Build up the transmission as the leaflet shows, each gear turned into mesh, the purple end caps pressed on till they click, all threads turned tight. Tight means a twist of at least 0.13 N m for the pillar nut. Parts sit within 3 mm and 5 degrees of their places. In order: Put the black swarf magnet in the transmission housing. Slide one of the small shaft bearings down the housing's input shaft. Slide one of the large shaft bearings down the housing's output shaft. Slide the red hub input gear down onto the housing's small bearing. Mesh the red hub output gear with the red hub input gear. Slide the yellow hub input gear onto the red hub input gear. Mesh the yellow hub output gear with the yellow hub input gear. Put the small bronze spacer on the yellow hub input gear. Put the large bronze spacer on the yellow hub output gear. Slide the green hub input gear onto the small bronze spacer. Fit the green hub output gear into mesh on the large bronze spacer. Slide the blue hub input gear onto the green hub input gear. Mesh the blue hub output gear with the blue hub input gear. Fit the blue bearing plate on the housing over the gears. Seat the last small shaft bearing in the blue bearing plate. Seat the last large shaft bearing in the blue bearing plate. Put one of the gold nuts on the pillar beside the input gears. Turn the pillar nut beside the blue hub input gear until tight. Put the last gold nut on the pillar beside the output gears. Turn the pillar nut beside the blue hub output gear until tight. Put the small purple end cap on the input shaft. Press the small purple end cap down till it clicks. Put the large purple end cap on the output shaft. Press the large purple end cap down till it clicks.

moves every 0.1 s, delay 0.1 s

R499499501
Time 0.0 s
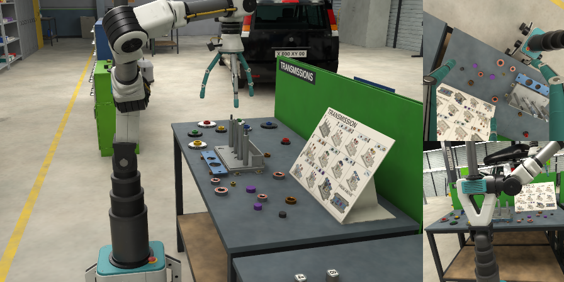C518 R516574589500600500485500599175t500404700i583548700m417548700e444517539

R501500499t500506500i495497500m505497500
R505502496t500512500i490494500m510494500
R506503494t500512500i490494500m510494500
Rt500511500i491495500m509495500
Rt500511500i490495500m510495500
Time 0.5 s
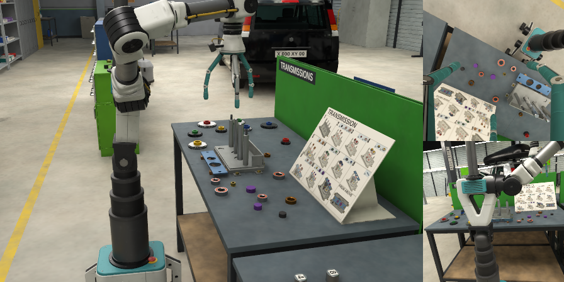C518 R517575587500600500485500599156t500416700i573542700m427542700e444517538

Rt500511500i491495500m509495500
Rt500511500i491495500m509495500
Rt500511500i491494500m509494500
Rt500511500i491494500m509494500
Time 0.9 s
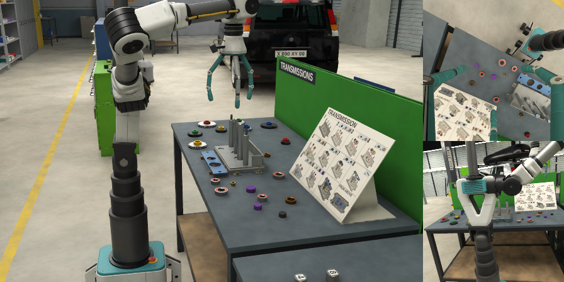C518 R518575587500600500485500599129t500430700i562536700m438536700e444517538

Rt500511500i490494500m510494500
R498498502t500511500i490495500m510495500
R498497503t500511500i490495500m510495500
Rt500512500i490494500m510494500
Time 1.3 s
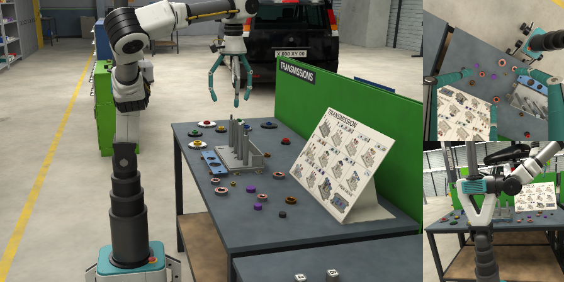C518 R518575587500600500485500599099t500445700i549528700m451528700e444517538

Rt500512500i490494500m510494500
Rt500512500i490494500m510494500
Rt500512500i489494500m511494500
Rt500512500i489494500m511494500
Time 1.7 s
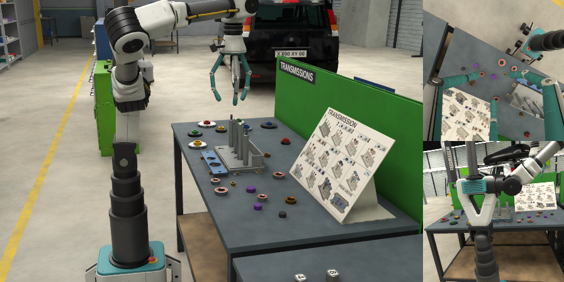C518 R518575587500600500485500599065t500463700i535520700m465520700e444517539

Rt500512500i489494500m511494500
R499499500t500506500i495497500m505497500
R499499498t500503500i495497500m505497500
R499498495500501499500t500507498i492495498m508495498
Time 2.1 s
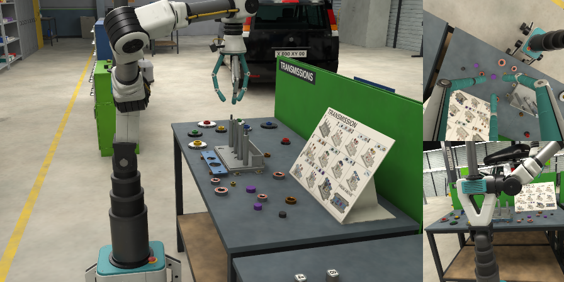C518 R518575587500600500485500599040t500476700i524514700m476514700e444517538

R499498491501501499500t500501500i499499500m501499500
R499497486502502498500t500499500i500499500m500499500e491511490
R499498482502502498500i502501501m498501501e489513488
R499498477503502497500e487516487
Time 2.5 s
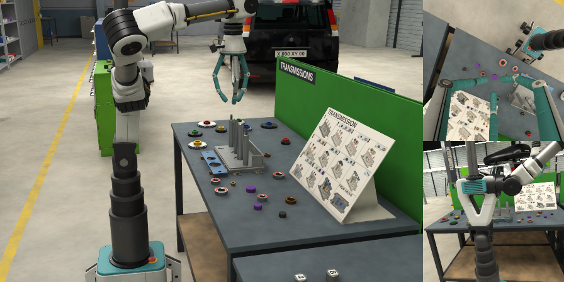C518 R518575584501600501486499599033t500478699i521512699m479512699e443519537

R498499474503502497500e486519485
R499500470504503497500e485522483
R498502468504503497500e485525482
R498504466505503497500e486528482
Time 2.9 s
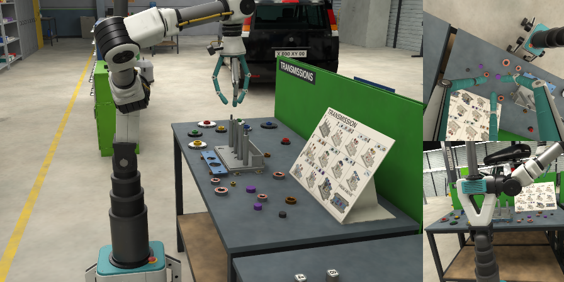C518 R518575575504600506489495599034t500477699i521512700m479512700e437526531

R498507465505502497500e486532481
R499510464505502498500e488535481
R499514465506501498500e490537482
R500517466506500498500e493538483
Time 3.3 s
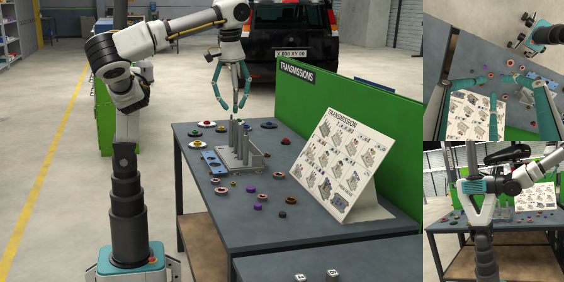C518 R518577565508599511491490599034t500477699i521512700m479512700e433533527

R501520469506499498500e495542483
R503523471506498498500e499544484
R505526475506497499500e504544486
R508528480506495499500e508544488
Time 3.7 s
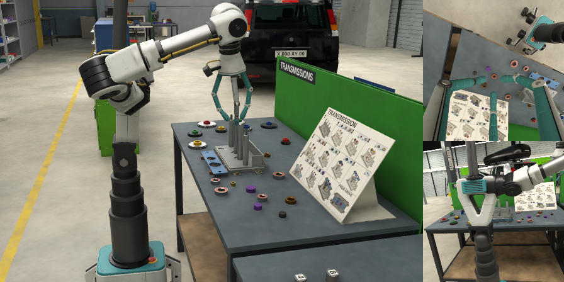C518 R518583554510598519490482598034t500477699i521512700m479512700e431546521

R511528485505494499500e514541491
R514528490504493499500e518540493
R516528494504491500500e522538495
R518527499503490500500e525535497
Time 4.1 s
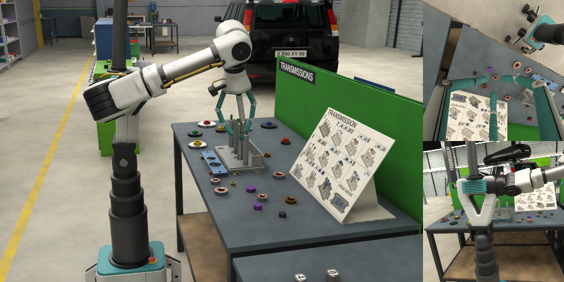C518 R522593548510596526484476596034t500477699i521512700m479512700e434560518

R521525503502489500500e530528500
R523522507500488500500e532524501
R524518510499488500500e534519504
R525514512498487499500
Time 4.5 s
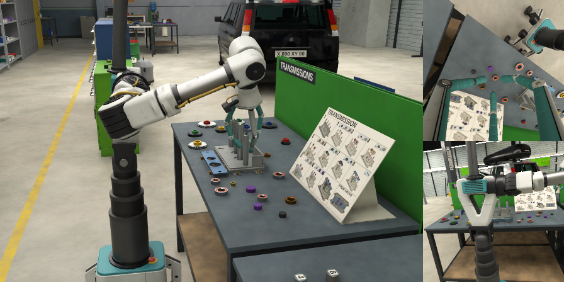C518 R528602548506595530473472592034t500477699i521512700m479512700e443570517

R525510513497487499500
R525506514496487499500
R525502514495488499500
R523498514493488499500
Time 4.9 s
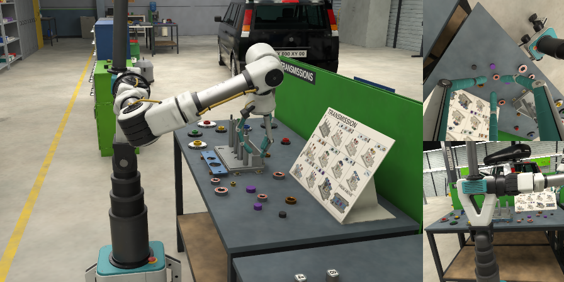C518 R537606552502596529459475588034t500477699i521512700m479512700e455575519

R522494512493489499500e533496511
R521491511492489499500
R519488509492490499500
R517487508491491498500
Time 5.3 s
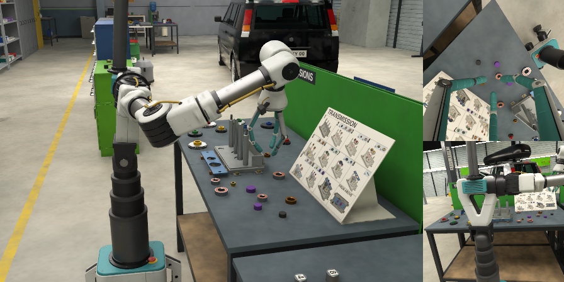C518 R545606555499598522448481583034t500477699i521512700m479512700e467576523

R515486506491492498500
R513484504491493498500
R510483503492494499500
R509483502492495499500
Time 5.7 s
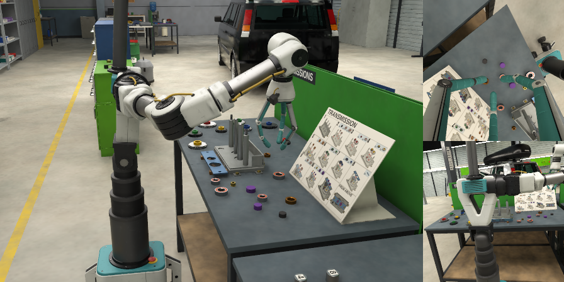C518 R551602556499599512440490579034t500477699i521512700m479512700e475571527

R507485501493496499500
R506486500494497499500e500474505
R504488500495497499500e498478503
R502490500e500482503
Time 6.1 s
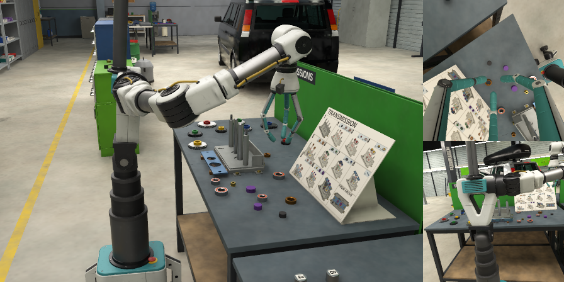C518 R554598556499600504435497576034t500477699i521512700m479512700e478564529

R501493500497499499500
hold
hold
hold
